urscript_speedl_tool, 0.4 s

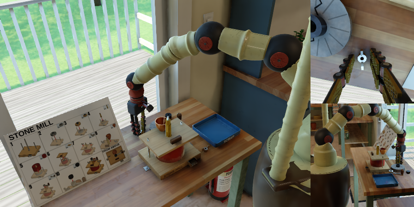R -121 869 1047, -1 100 0, -62 0 -79, 36. Camera 892, -3 56 83, 100 5 0

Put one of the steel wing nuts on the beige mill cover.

speedl(in_tool([0.000, 0.000, 0.000, 0.00, 0.00, 0.00]), a=5)
rq_move(237)
